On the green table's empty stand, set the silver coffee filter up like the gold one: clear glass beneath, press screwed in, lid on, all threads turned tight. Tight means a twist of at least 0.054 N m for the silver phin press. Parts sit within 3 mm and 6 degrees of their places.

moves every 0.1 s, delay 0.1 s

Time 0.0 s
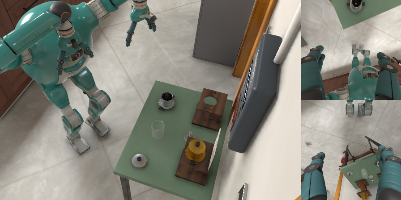C551 R424700461500600500569500572126t500425646i512574647m488574647e367663419 L490697500500600500430500429126t500575645i512426647m488426647e503664569

hold
B504500498
B515499494
B529497489
B542495484
B552494479
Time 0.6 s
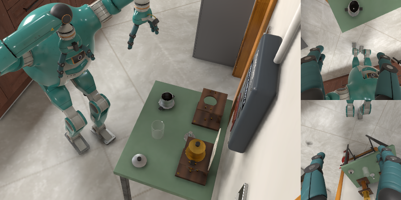C551 R429700451500600500571500570126t500425646i512574647m488574647e370663411 L495697489501600499428500431126t500575645i512426647m488426647e511664557

B558494476
B561494476
B559494477
B553494479
B544495482
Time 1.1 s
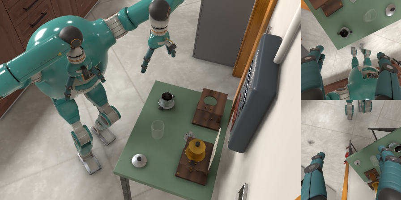C551 R441700422500600500577500563126t500425646i512574647m488574647e378663388 L511698453500600500422500437126t500575645i512426647m488426647e531664521

B532496487
B518498493
hold
hold
hold
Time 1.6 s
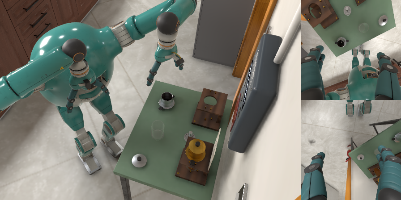C551 R443700414500600500579500562126t500425646i512574647m488574647e380663381 L514697444500600500421500439126t500575645i512426647m488426647e536664510

hold
hold
hold
hold
R511508499502508495500t500503500i500497500m500497500
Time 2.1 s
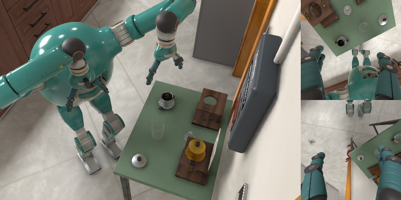C551 R443700414500600500579500562126t500425646i512574647m488574647e380663381 L514697444500600500421500439126t500575645i512426647m488426647e536664510

R524518498504516490500t500512500i500489500m500489500
R531525496505522487500i500488500m500488500
R534527496506525486500t500510499i500489499m500489499
R535527497508525485500t500507499i500490499m500490499
R535527497510525485500t500506500i500489500m500489500e498510494
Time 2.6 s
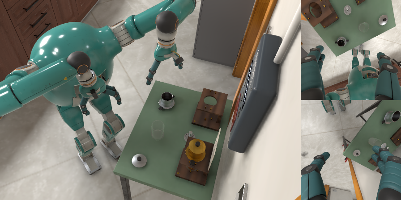C551 R460712412523597505594476526101t500440645i512558647m488558647e380669377 L514697444500600500421500439126t500575645i512426647m488426647e536664510

R534527497511525485500t500506500i500495500m500495500
R532526497512524485500t500506500i500494500m500494500
R531527497514524485500t500508500
R529526498516523486500t500502501i500494500m500494500
R526526498517522486500t500499500i500498500m500498500
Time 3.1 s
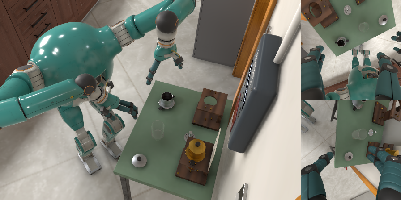C551 R478726411551585510584452475083t500449646i512548646m488548646e381676374 L514697444500600500421500439126t500575645i512426647m488426647e536664510

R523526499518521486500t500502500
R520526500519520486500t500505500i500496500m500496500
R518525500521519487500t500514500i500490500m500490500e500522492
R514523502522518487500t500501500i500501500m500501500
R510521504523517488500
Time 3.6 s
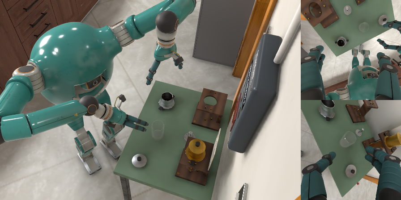C551 R489739410574565514555452431068t500456646i512542647m488542647e381688369 L514697444500600500421500439126t500575645i512426647m488426647e536664510

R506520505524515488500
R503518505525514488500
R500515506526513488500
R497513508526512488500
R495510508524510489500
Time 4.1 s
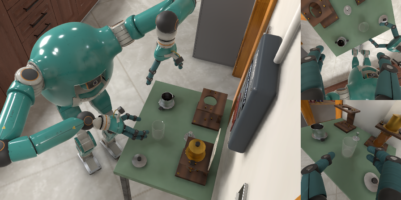C551 R491748414590540517526482405079t500451646i512547646m488547646e375719365 L514697444500600500421500439126t500575645i512426647m488426647e536664510

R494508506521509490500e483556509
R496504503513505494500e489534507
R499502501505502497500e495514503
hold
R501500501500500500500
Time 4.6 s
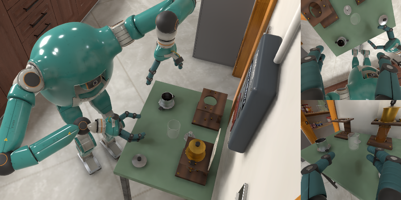C551 R489750415595527516517500401079t500451646i512547646m488547646e370734368 L514697444500600500421500439126t500575645i512426647m488426647e536664510

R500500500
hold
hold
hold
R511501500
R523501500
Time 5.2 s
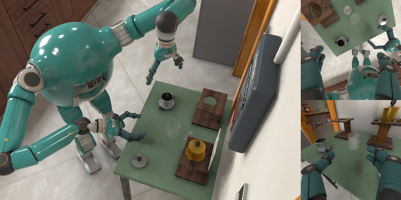C551 R492750415595527517517500401079t500451646i512547646m488547646e372735367 L513697444501600500421500439126t500575645i512426647m488426647e536664510

R532501500
R534501500
R529501500
R521501500
R510501500
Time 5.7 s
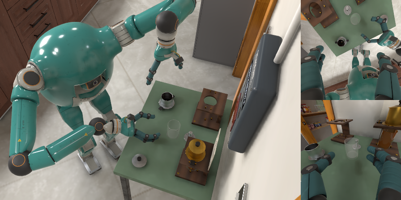C551 R506751415595528517517500402079t500451646i512547646m488547646e386737368 L514697444501600500421500439126t500575645i512426647m488426647e536664510

R503500500
hold
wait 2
R509508502t500502500i500498500m500498500
R518516503t500505500i500495500m500495500
R523519504t500501500i500498500m500498500
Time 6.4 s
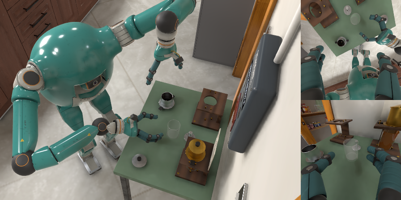C551 R511754416595527517517500401076t500453646i512546646m488546646e391740370 L514697444500600500421500439126t500575645i512426647m488426647e536664510

R523516504t500505500i500496500m500496500e521509508
R522513504t500499500i500499500m500499500
R520510504t500503500i500496500m500496500
R518509504
R516506503t500504499i500495500m500495500
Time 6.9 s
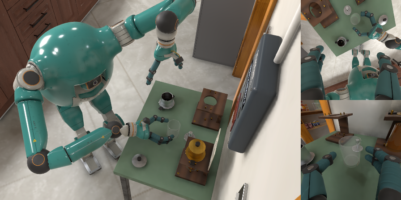C551 R521760417595527517517500402069t500456646i512542646m488542646e401744374 L514697444501600500421500439126t500575645i512426647m488426647e536664510

R510504502t500504500i500495500m500495500
Rt500505500i500495500m500495500
Rt500505500i500495500m500495500
Rt500505500i500495500m500495500
Rt500505500i500495500m500495500
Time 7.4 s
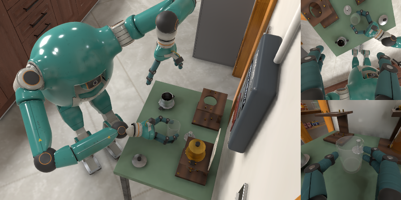C551 R525762418595527517517500401056t500462646i512535646m488535646e403745375 L514697444500600500421500439126t500575645i512426647m488426647e536664510

Rt500505500i500495500m500495500
Rt500500499i500495500m500501500
Rt500505499i500497499m500497499
Rt500510498i500494499m500493499
Rt500515497i500491498m500489498
R500498500
R502490504t500514497i500490498m500489498
R506481511500498500500
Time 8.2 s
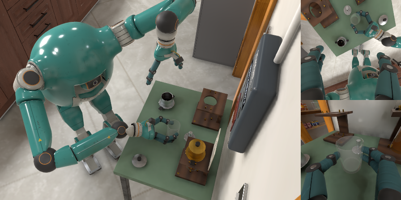C551 R525761418595528516517500401050t500466645i512532646m488533646e404745375 L514697444500600500421500439126t500575645i512426647m488426647e536664510

R514484524499496500500e523485503
R520491535499495500500
R523495540500494500500
R523495541500494500500
R523496541500494500500e533493520
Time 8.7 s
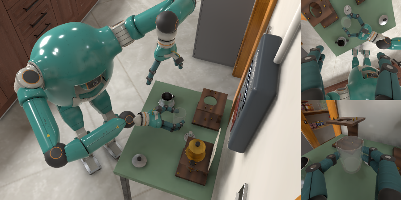C551 R534755434593528524525500403050t500466645i512532646m488533646e419741381 L514697444500600500421500439126t500575645i512426647m488426647e536664510

R522497539500494500500
R517496531500495500500
R512498521500496500500
R506499511
hold
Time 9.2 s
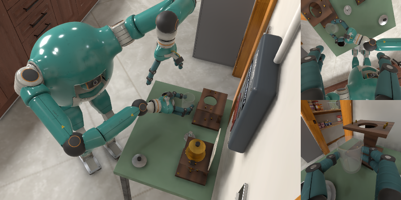C551 R544754450590528533534500406050t500466645i512532646m488533646e430738389 L514697444500600500421500439126t500575645i512426647m488426647e536664510

hold
hold
hold
R509503496500500501500
R517506493
R520506493
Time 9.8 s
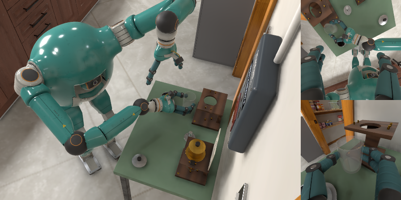C551 R547755450590528533534500406050t500466645i512532646m488533646e432736390 L514697444500600500421500439126t500575645i512426647m488426647e536664510

R520505493499500501500
R519503493
R519501492
R519502493
R519501493
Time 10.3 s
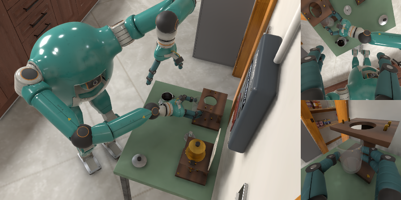C551 R557757446590529533534500406050t500466645i512532646m488533646e439730395 L514697444501600500421500439126t500575645i512426647m488426647e536664510

R518501494
R517501493
R512503495
R507503497
hold
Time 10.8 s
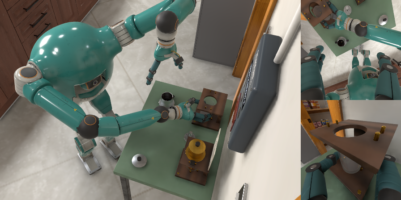C551 R565758443590529533534500406050t500466645i512532646m488533646e444725400 L514697444500600500421500439126t500575645i512426647m488426647e536664510

R500501499
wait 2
Rt500510499i500492499m500492499
Rt500503500i500497500m500497500
Rt500499500i500501500m500501500
Rt500498500i500502500m500502500
Rt500497500i500503500m500503500
Ri500503500m500503500
hold
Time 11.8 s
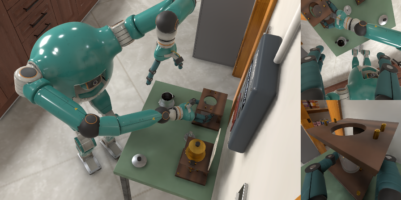C551 R566758443590529532534500406057t500462646i512535647m488536647e444725400 L514697444500600500421500439126t500575645i512426647m488426647e536664510

Ri500502500
R499499499t500497500i500505500m500504500 L500502501500498500500t500496500i500504500m500504500
R489496496t500496500i500506500m500505500 L502513505500486500500t500488500i500512500m500512500
R477493492m500504500 L504525509500473500500t500488500i500512500m500512500
R471491489e476505471 L504531511500466500500t500490500i500511500m500511500e511516515
R469490488i500501500e475501472 L505533513500463500500t500493500i500511500m500511500e510516516
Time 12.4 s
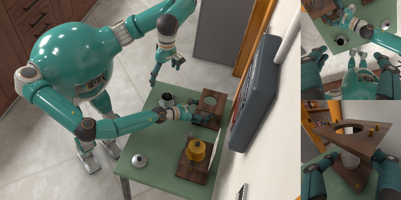C551 R559756440590529532534500406066t500458646i512541647m488541647e437727392 L515704446501600500440500420108t500563646i512438647m488438647e539668515

R469491485500501500500e473502473 L505534514500462500500t500495500i500511500m500511500e508513518
R469491480500503500500e470505475 L505534514500462500500t500495500i500511500m500511500e507514517
R468493472500506500500e466508475 L505534513500462501500t500494500i500504500m500504500e508517515
R467493465501507500500e463509476 L505533513500462501500t500492500i500504500m500504500
R465494462501508500500e460507477 L505534513500461500500t500491500i500504500m500504500
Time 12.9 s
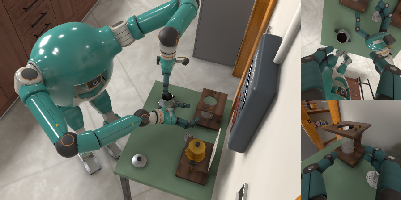C551 R542752429592529526527500404066t500458646i512541646m488541647e420731378 L518723453500600499506499400086t500554646i512451647m488451647e543676524

R465494461500509499500e460505480 L505534513501462500500t500501500i500503500m500503500
R466494462500509499500 L505534514501462500500t500493500i500509500m500509500
R466494461500509500500 L505533514500462500500t500498500i500501500m500501500
R466494461500509500500 L504529512500467500500t500496500
R466494462500509500500e459494488 L504524509500473500500
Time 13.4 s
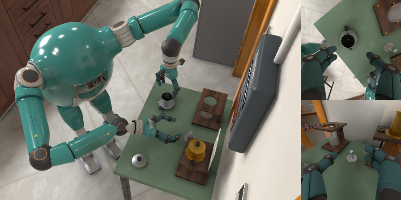C551 R523748407595529510511500401066t500458646i512541646m488541647e397733369 L520741461500600500569500428072t500547646i512457647m488457647e545682532

R466494462500509500500 L502514505500484500500
R466494461500509500500
R466494461500509500500
R466494461500508500500e458489497 L500500500
R466495461500509500500e459493500
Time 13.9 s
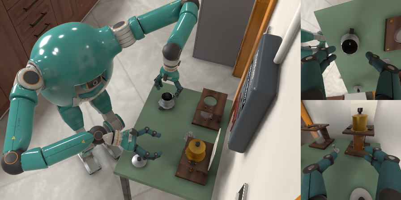C551 R504745386596529494494500400066t500458646i512541646m488541647e375728366 L521746462500600500582500443074t500546646i512455647m488455647e545684534

R467496460500509500500e461497503
R468497460500509500500e463495504
R468497459500509499500e464489505
R469499459500509499500e467491507
R470500458500509500500e470496508
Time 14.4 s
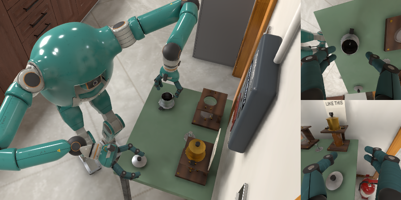C551 R485743365594528479478500402066t500458646i512541646m488541647e355724369 L521746462500600500582500442074t500546646i512455647m488455647e545683534

R470501457500509500500
R472501459500509500500
R477499466500508500500
R483500476500506500500
R491500487
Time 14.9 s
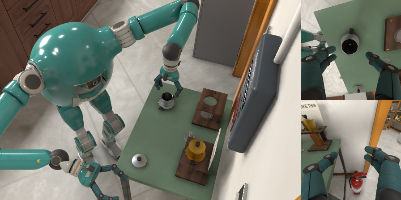C551 R471743344589528465464500407066t500458646i512541646m488541647e344722372 L521746462500600500582500442074t500546646i512455647m488455647e545684533

hold
hold
hold
hold
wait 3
L499514501
